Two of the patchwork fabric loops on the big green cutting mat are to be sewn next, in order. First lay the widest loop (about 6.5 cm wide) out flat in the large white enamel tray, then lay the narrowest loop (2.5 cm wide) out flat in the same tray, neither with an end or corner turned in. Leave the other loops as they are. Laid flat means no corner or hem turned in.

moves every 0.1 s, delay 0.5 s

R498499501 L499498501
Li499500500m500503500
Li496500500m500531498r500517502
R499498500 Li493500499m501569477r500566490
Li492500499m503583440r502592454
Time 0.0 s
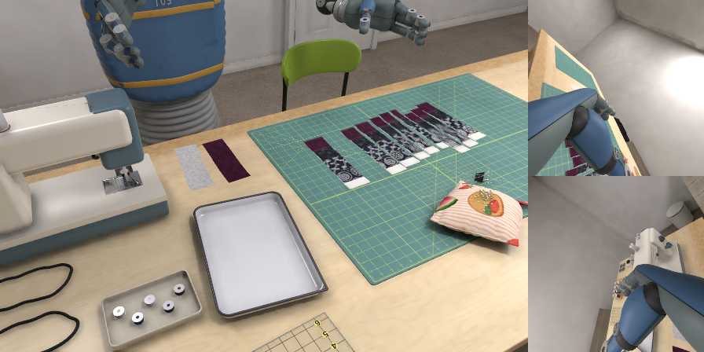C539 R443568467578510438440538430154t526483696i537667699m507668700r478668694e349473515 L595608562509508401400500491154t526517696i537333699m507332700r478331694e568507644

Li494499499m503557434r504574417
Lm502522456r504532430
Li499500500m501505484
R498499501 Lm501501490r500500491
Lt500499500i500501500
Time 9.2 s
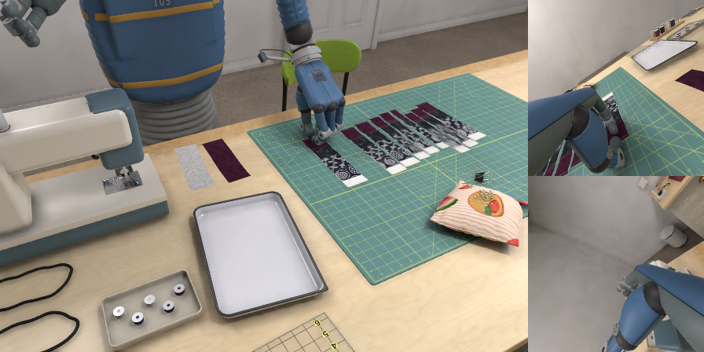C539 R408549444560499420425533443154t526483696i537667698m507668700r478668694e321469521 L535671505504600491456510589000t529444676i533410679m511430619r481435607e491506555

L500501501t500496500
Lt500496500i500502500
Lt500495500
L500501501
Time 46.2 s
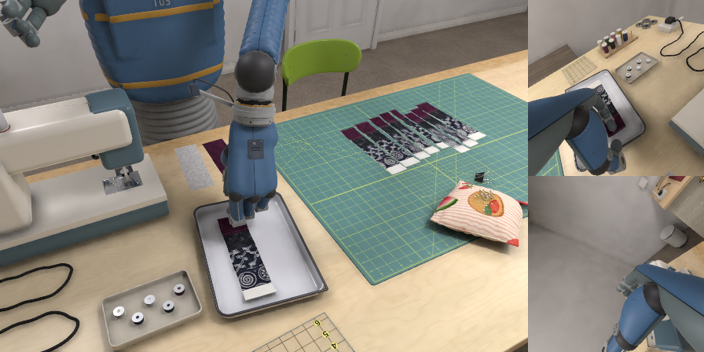C539 R408549444560499420425533443154t526483696i537667698m507668700r478668694e322469521 L479660428477592530480465592011t530451676i531399679m510430620r482435606e502558545

L538489539491496506500
L546487546489495507500
L550487551488494508500
L552487553487494508500
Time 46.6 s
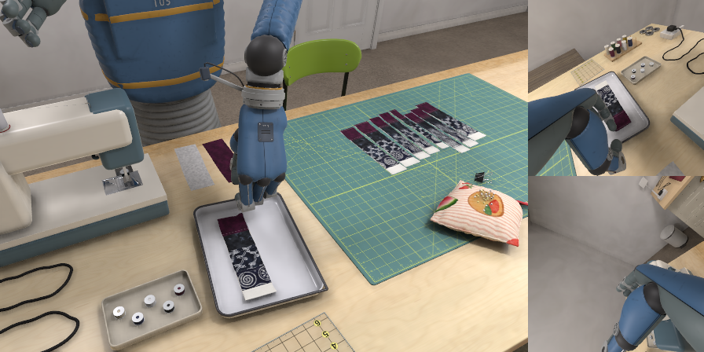C539 R408549444560499420425533443154t526483696i537667699m507668700r478668694e321469521 L485657434474594523478471593011t530451676i532399678m510430620r482435606e520547553

L552487554487495508500e552483559
L548489550489495507500e542486554
L544490546490495506500
L536492542492496505500e531498544
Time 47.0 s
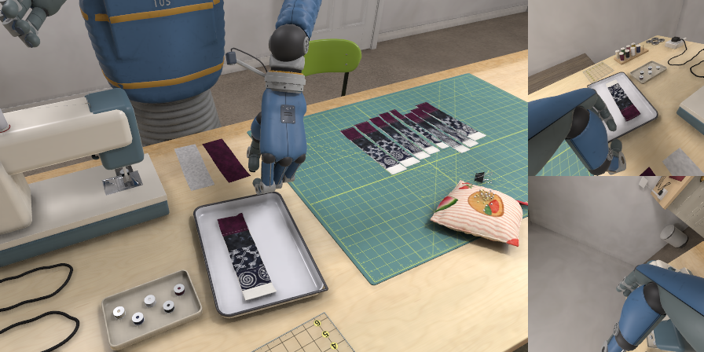C539 R408549444560499420425533443154t526483696i537667698m507668700r478668694e321469521 L497654445468594510475481595011t530451676i532399678m510430620r482435606e540535569

L529494535494497504500e539522549
L524495530494497503500e543537552
L521498529495497504500e533533545
L519497528494498504500e523522538
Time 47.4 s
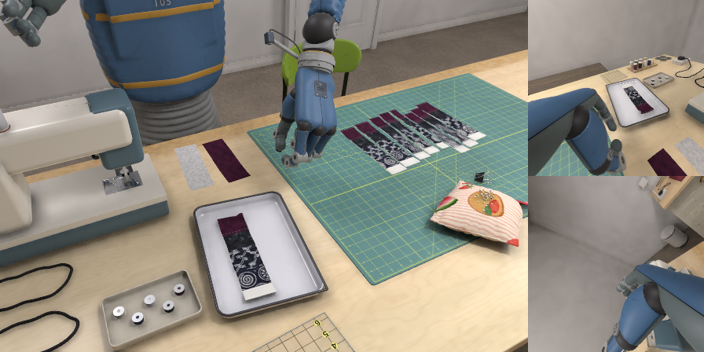C539 R408548445560499420425533443154t526483696i537667698m507668700r478668694e321469521 L513650461460591492470495595011t530451676i532399678m510430620r482435606e554524588

L524496533493497505500e521519544
L533494541491496505500e523523558
L543494548490495505500e522524568
L547495552491496504500e517519569
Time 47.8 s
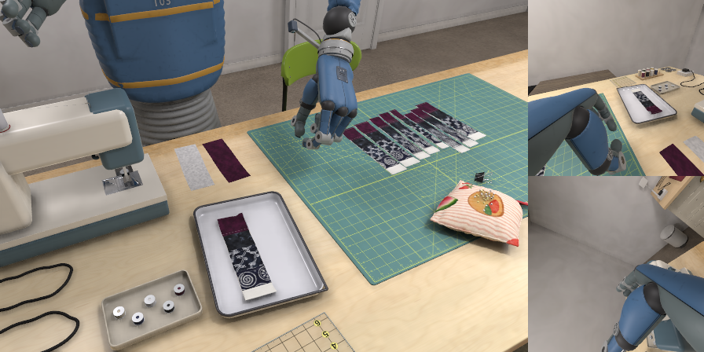C539 R408549444560499420425533443154t526483696i537667698m507668700r478668694e321469521 L524647471457589482466503594011t530451676i532399678m510430620r482435606e568533607

L548498552494497501500e509505556
L547502550498497497500e504493545
L546506548503498494500e499477530
L545509547506498491500e496467518
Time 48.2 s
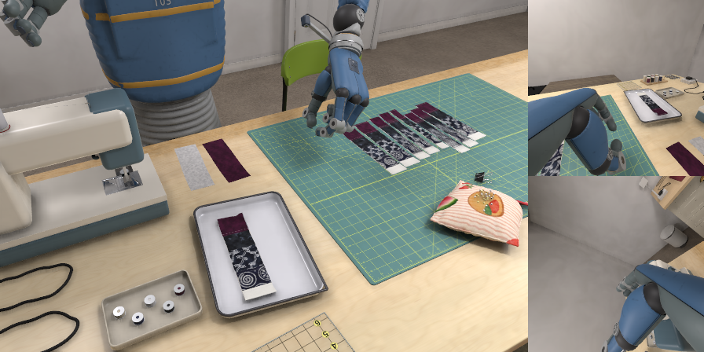C539 R408549444560499420425533443154t526483696i537667698m507668700r478668694e321469521 L534645481455585472462510592011t530451676i532399678m510430620r482435606e576542628

L546511546509498489500e494460510
L546512547510498487500e492456503
L546511546511499486500e491456499
L546512547512499486500e491458497
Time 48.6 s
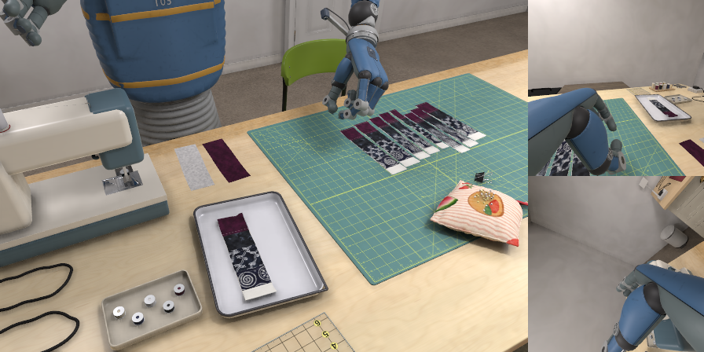C539 R408548445560499420425533443154t526483696i537667698m507668700r478668694e321469521 L551644498457583464458517589011t530451676i532399678m510430620r482435606e579545650

L547512547512499486500e491462496
L547511547512498486500e491464494
L548511547512498485500e492470495
L548511547512498485500e493475497
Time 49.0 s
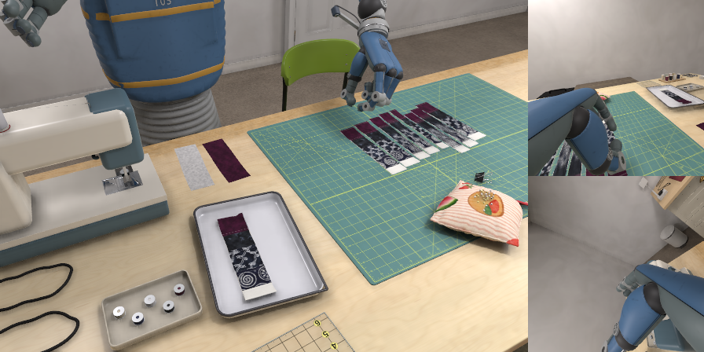C539 R408548445560499420425533443154t526483696i537667698m507668700r478668694e321469521 L567648513468589469457516589011t530451676i532399678m510430620r482435606e578536658

L545510544512498486500e494479497
L542509541511498487500e495483496
L533506533509498490500e497488494
L525504525507499492500
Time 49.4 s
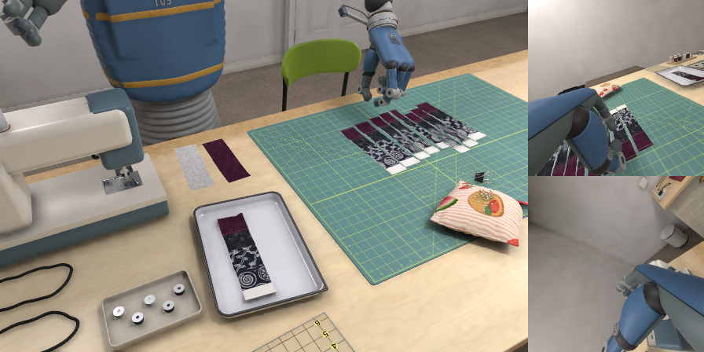C539 R408549445560499420425533443154t526483696i537667698m507668700r478668694e321470521 L582653529483596478457513590011t530451676i532399678m510430620r482435606e576528663

L515501515
hold
hold
hold
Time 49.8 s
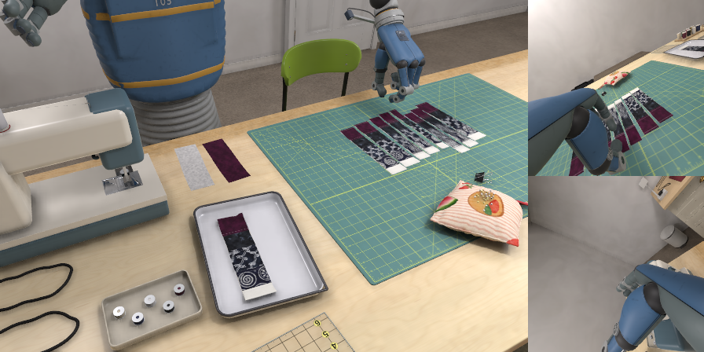C539 R408549445560499420425533443154t526483696i537667698m507668700r478668694e321470521 L596656542496599487457510590011t530451676i532399678m510430620r482435606e574525666

hold
hold
hold
hold
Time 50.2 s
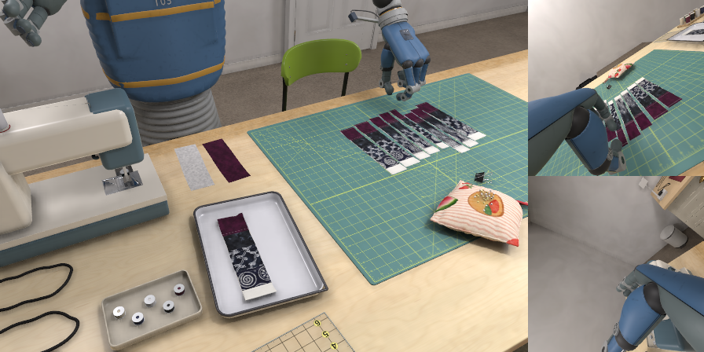C539 R408549445560499420425533443154t526483696i537667698m507668700r478668694e321469521 L603658548502600492457508590011t530451676i532399678m510430620r482435606e574523666

L498497501
hold
hold
hold
L500514499501500499500
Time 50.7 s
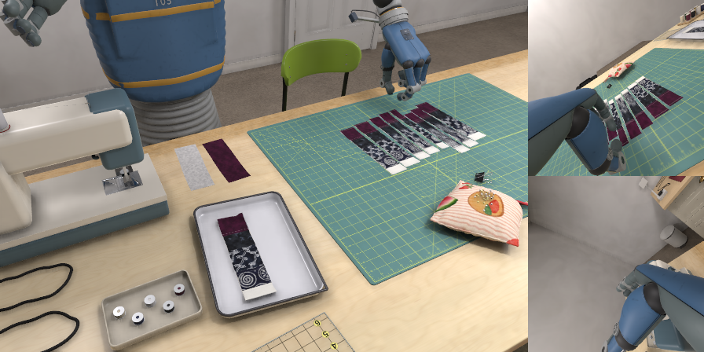C539 R408549445560499420424533443154t526483696i537667698m507668700r478668694e321469521 L603658549502600493457507590011t530451676i532399678m510430620r482435606e574523666

L501529496
L501536497
L501528498
L501514501
hold
L499499501
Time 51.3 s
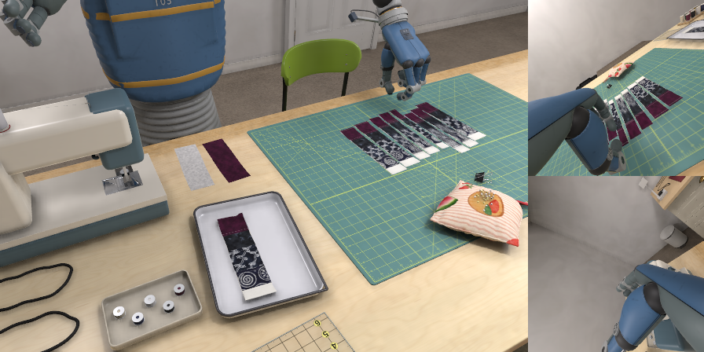C539 R408548445560499420424533443154t526483696i537667699m507668700r478668694e321469521 L603660548503600494457507590011t530451676i532399678m510430620r482435606e575525664

hold
L499499500500500500500
hold
L499498501
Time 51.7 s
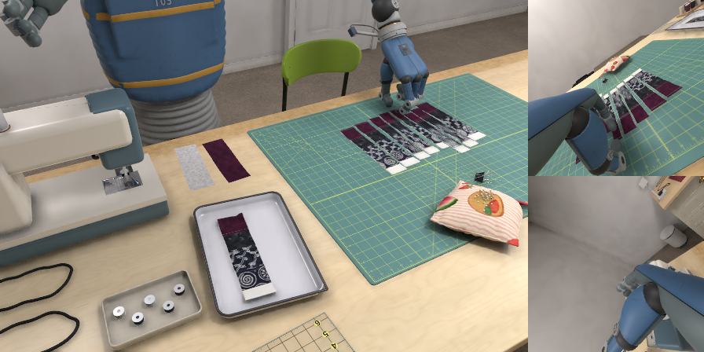C539 R409549444560499420424533443154t526483696i537667698m507668700r478668694e321469521 L604669547503600495457505590011t530451676i532399678m510430620r482435606e577531662

hold
hold
L499499501
L499500501
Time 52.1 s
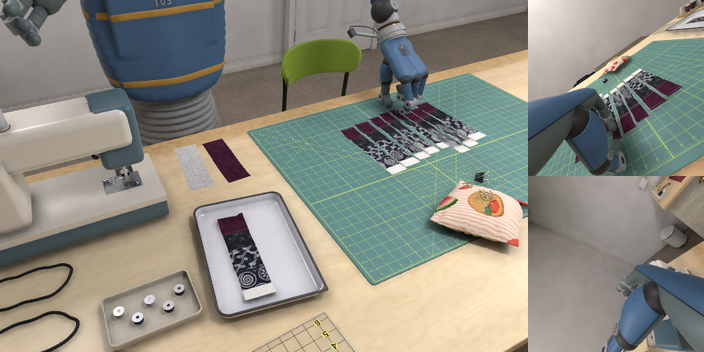C539 R408549445560499420425533443154t526483696i537667698m507668700r478668694e321469521 L604670547503600494457506590011t530451676i532399678m510430620r482435606e577533663

L499501501
L499501501
L499501501
L499501501
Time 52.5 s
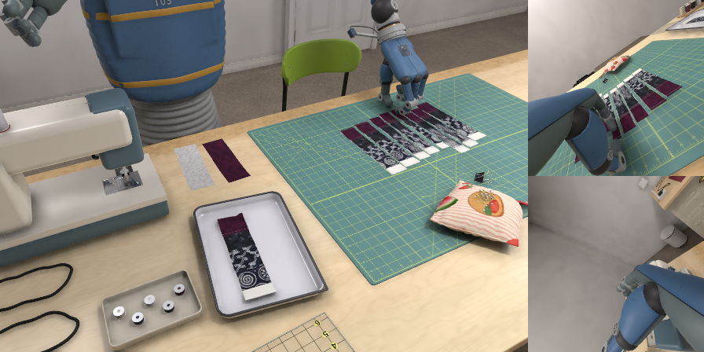C539 R408549445560499420424533443154t526483696i537667698m507668700r478668694e321469521 L604670547503600494457506590011t530451676i532399678m510430620r482435606e577533663

L499497501
L499497501
hold
hold
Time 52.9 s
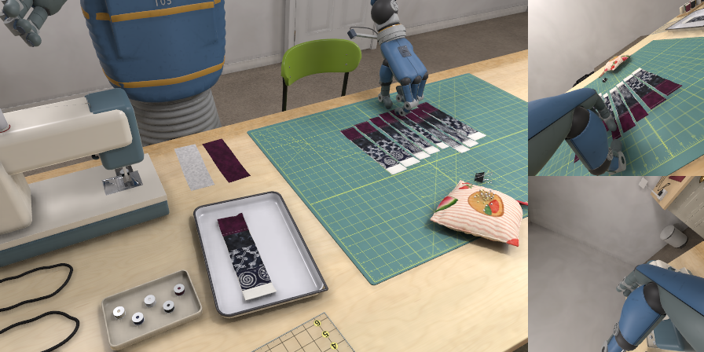C539 R408549445560499420424533443154t526483696i537667698m507668700r478668694e321469521 L604671547503600495457506590011t530451676i532399678m510430620r482435606e577534663

hold
hold
L499498501499500500500t500495500i501505500
L499498501498500500500
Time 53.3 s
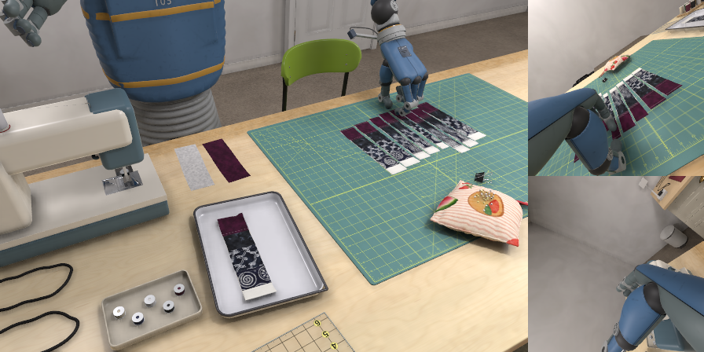C539 R408549444560499420424533443154t526483696i537667698m507668700r478668694e321469521 L604671547503600495457506590011t530451676i532399678m510430620r482435606e577533663

Li501505500
L499498501497500499500t500498500i500505500
L499498501t500498500i500505500
L499499502497500498500t499498500i500505500
L499498501t499497500i500505500
L499498501497500499500t500496500i501505500
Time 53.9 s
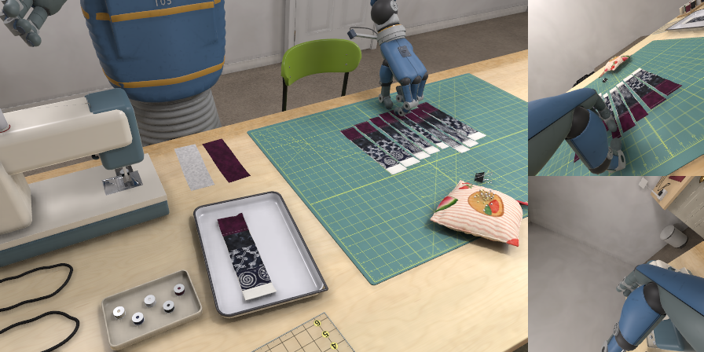C539 R408549445560499420425533443154t526483696i537667698m507668700r478668694e321469521 L604671547503600493457507590004t530447676i532403678m510430620r482435606e577535665

L499498501497500499500i501505500
L498499501t500496500i500505500
L498500501498500499500t500496500i500505500
Lt500496500i501505499
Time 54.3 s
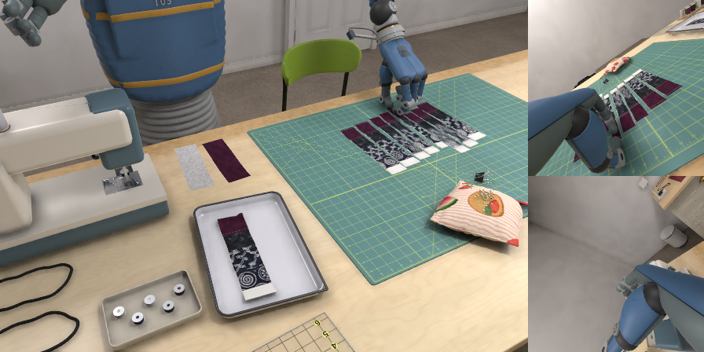C539 R408549445560499420425533443154t526483696i537667698m507668700r478668694e321469521 L604671547504599491457510590000t529444676i533408679m510430619r482435606e577539669

L499501501t500496500
L499500501t500496500
Lt500496500
Lt500496500
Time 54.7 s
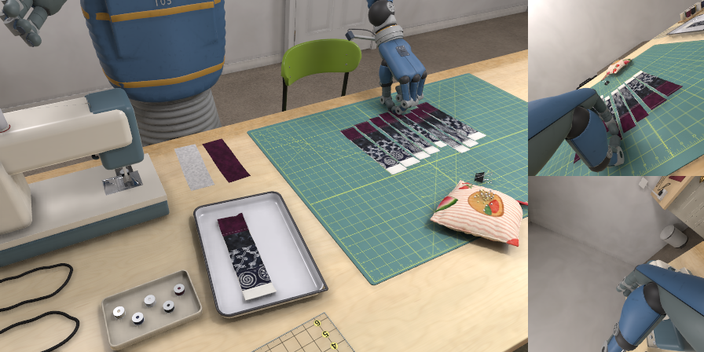C539 R408549445560499420425533443154t526483696i537667698m507668700r478668694e321469521 L604671547505599488457513589000t529439676i533414679m511430619r482435606e577542672

Lt500495500
L500500502
Lt501495499i500503499
Lt501498499i500502499
